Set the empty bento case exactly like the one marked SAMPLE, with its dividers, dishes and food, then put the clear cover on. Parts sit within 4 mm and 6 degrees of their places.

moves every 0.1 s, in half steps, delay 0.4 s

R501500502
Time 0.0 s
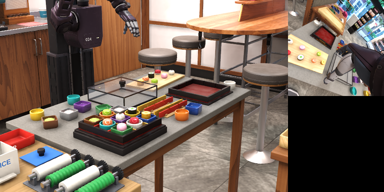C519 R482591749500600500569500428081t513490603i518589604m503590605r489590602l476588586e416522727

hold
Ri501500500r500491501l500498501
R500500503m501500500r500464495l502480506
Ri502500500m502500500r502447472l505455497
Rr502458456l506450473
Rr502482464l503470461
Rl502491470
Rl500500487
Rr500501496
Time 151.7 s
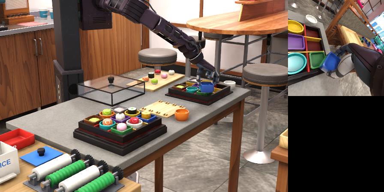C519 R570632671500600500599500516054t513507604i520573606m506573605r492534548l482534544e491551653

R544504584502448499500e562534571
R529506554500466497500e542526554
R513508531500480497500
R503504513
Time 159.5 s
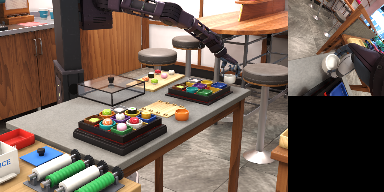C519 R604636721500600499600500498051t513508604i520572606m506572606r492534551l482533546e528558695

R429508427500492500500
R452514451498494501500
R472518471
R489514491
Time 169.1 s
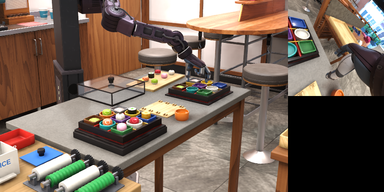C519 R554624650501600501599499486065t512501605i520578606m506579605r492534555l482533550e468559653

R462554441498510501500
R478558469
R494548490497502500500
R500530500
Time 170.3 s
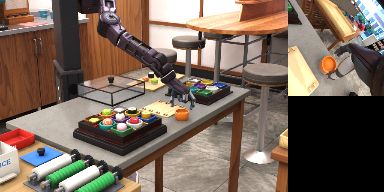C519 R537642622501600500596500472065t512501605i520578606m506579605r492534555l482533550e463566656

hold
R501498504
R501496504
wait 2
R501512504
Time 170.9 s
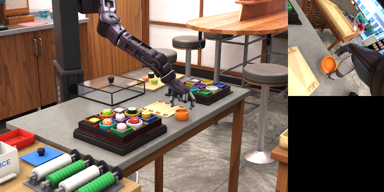C519 R537642622500600500596500472065t512501605i520578606m506579605r492534555l482533550e463565656

R501524504
R501528504
R501524504
R500514503
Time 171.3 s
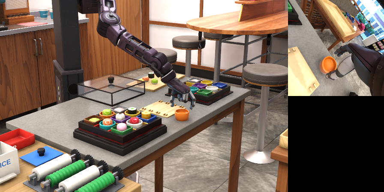C519 R537641622500600500596500472065t512501605i520578606m506579605r492534555l482533550e463565655

hold
hold
hold
Rt500505500i500496500m500495500
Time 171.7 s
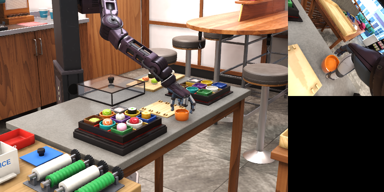C519 R537646622501600500596500472065t512501605i520578606m506579605r492534555l482533550e466569658

hold
Rt500505500i500496500m500495500
Rt500505500i500496500m500495500
Ri500496500m500495500
Rt500499500i500496500m499500500
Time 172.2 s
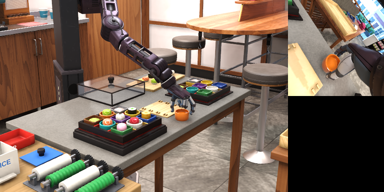C519 R537647622501600500596500472063t512502605i520577606m506577605r492534555l482533550e466570659

Rt500502500i499500500m500499500
Rt500507500i500499500m500497499r500500499l500500499
Rt501513500i500497500m500494499r500500497l500500498
Rt501514499i500495500m500494499
R500490503i499494500m500493499r500500497l501500498
R501476504t500512499l501500498
R501452507r500500498
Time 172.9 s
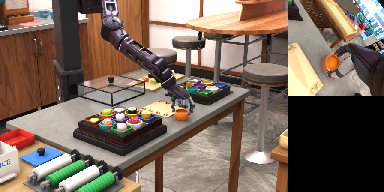C519 R537647622500600500596500472054t513506604i520572606m505572605r492534555l482533550e466570659

R502428517500498500500r500500498l500500498
R507424547500494500500
R515444590500488500500r500500498l500500498
R521472622500482500500
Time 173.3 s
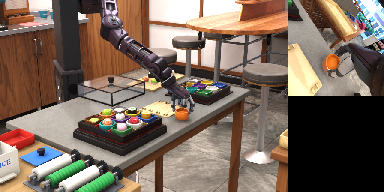C519 R537646622500600500596500472051t513508605i520572606m505572605r492533552l483533547e465569658

R523488633500480500500
R524494638501480502500
R525498635503480500500r500501499l500501499
R522500635502480499500
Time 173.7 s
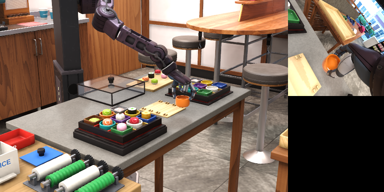C519 R538633630500600500597500476051t513508605i520572606m505572605r492533550l482533545e459559652

R523500633502480499500
R522498635500480500500
R523498633501480502500r499501499l500501499
R522498635501480502500
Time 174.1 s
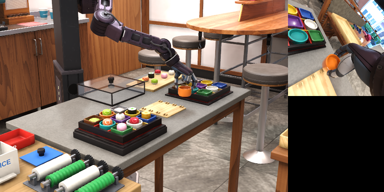C519 R543632656500600500599500489051t513508605i520572606m505572605r492534549l482533544e457564655

R523500631500480500500
R520500620502482499500
R517502602502484499500
R512504577500488500500
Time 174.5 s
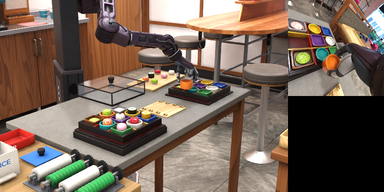C519 R547632682500600500600500502051t513508605i520572606m505572605r492534548l482534543e462573660

R508508549500492500500
R504508529
R501506513
hold
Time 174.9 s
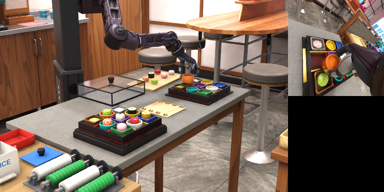C519 R551632706500600500599500514051t513508605i520572606m505572605r491535547l482535543e470581669

hold
hold
hold
hold
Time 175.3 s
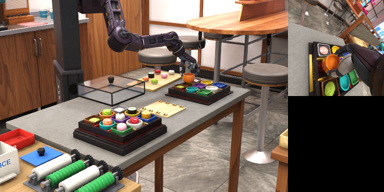C519 R553634713500600500598500518051t513508605i520572606m505572605r491535547l482535543e473584673

R500498500
R499500498
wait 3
R498508501
R497520503
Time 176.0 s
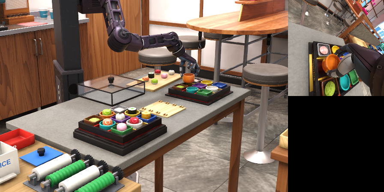C519 R553634712500600500598500518051t513508605i520572606m505572605r491535547l482535543e472584673

R497530503
R498532501
R498532501
R497528503
R498520501
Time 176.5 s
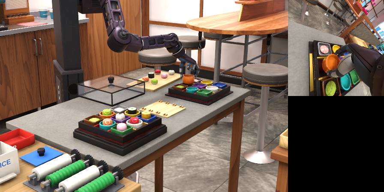C519 R552636712500600500598500518051t513508605i520572606m505572605r491535547l482535543e472585673

R500512503
R500506503
hold
hold
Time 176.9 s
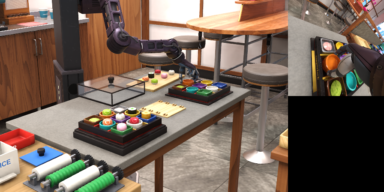C519 R552643712500600500598500518051t513508605i520572606m505572605r491535547l482535543e471587675

Rt500506500i500497500m500496500r500501500
Rt500499500i500499500m500499500r500500499
Rt500498500i500502500m500502500r500499500
Rt500497500i500504500m500504500r500499500
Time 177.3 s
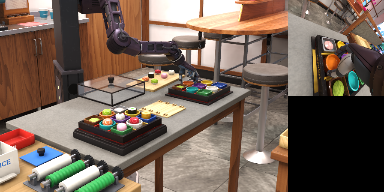C519 R552644712500600500598500518052t513507605i520572606m505572605r491535547l482535543e471587676

hold
Rt500498500i500501500r500500501
R500492503l500499501
R500480503r500500502
R490468519500494500500
R476464545500484500500l501499502
R459470575500474500500i500501500r500500502l501499504
R448482598500466500500r500501504
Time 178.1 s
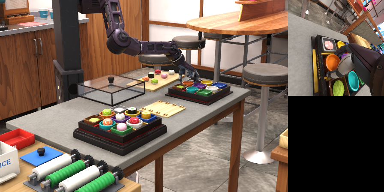C519 R552644712500600500598500518059t512503605i520575606m505576605r492534548l482535543e471587676

R440492611500464500500r500500503
R440498613500462500500r500500503l500500501
R440500613500462500500l500500501
R441500609498462501500r500500502l500500501
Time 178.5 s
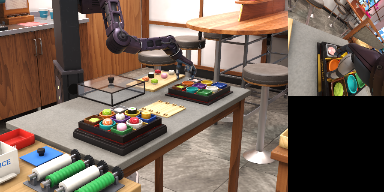C519 R548638720500600500596500527060t512503605i520575606m505576605r492534550l482533545e471586675

R445504601498464501500l500500501
R454508585501470502500l500500501
R466512561501480502500r500499501l500500502
R479516537501488502500
